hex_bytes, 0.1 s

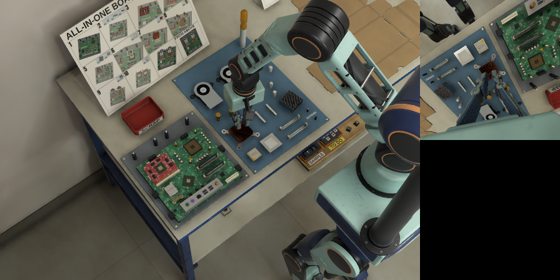R 68 1433 816, 0 100 0, -92 0 -39, 13. Base. Camera 1521, -2 88 47, 100 2 0

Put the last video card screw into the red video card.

7CE6D880180D7FF9C0E7D800800800
